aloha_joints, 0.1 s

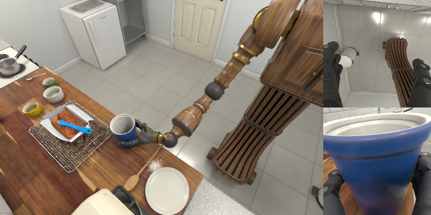R joints 23 14 56 108 61 7, 637 -589 85, 34 -93 -17, -94 -34 0, 111, tips 0 -63 146, 23 65 147, 0 65 147, -23 66 147. L joints -10 141 120 -47 57 -68, 436 370 398, 0 0 -100, 0 -100 0, 126, tips 0 76 145, 23 -74 147, 0 -74 147, -23 -74 147. Torso joints 925. Camera 875 -170 835, -50 -39 -78, -60 80 -2
[-0.176, 2.463, 2.102, -0.824, 1.002, -1.184, 1.00, 0.000, 0.076, 0.145, 0.023, -0.074, 0.147, 0.000, -0.074, 0.147, -0.023, -0.074, 0.147, 0.393, 0.239, 0.979, 1.893, 1.069, 0.120, 0.88, 0.000, -0.063, 0.146, 0.023, 0.065, 0.147, 0.000, 0.065, 0.147, -0.023, 0.066, 0.147, 0.925]

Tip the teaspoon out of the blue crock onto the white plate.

[-0.172, 2.457, 2.104, -0.830, 1.005, -1.180, 1.00, 0.000, 0.076, 0.145, 0.023, -0.074, 0.147, 0.000, -0.074, 0.147, -0.023, -0.074, 0.147, 0.381, 0.244, 1.029, 1.918, 1.083, 0.079, 0.76, 0.000, -0.031, 0.147, 0.023, 0.049, 0.150, 0.000, 0.049, 0.150, -0.023, 0.049, 0.150, 0.925]
